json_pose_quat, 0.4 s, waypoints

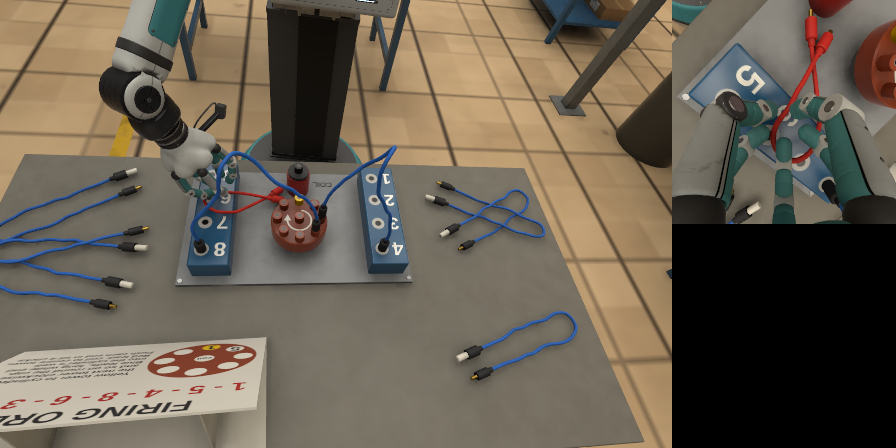R 640 -165 905, -11 34 -94, 99 -1 -11, 31, tips 0 -23 147, 22 -7 147, 14 19 146, -14 19 147, -23 -7 147. Base. Camera 1128 21 1537, -54 9 -84, -2 99 12
{"arm": {"position": [0.640, -0.165, 0.905], "rotation": [0.160, -0.704, -0.687, -0.081], "gripper": 0.031, "thumb": [0.000, -0.023, 0.147], "index": [0.022, -0.007, 0.147], "middle": [0.014, 0.019, 0.146], "ring": [-0.014, 0.019, 0.147], "little": [-0.023, -0.007, 0.147]}, "base": [0.000, 0.000, 0.000]}

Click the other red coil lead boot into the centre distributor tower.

{"arm": {"position": [0.643, -0.172, 0.886], "middle": [0.014, 0.019, 0.147]}}
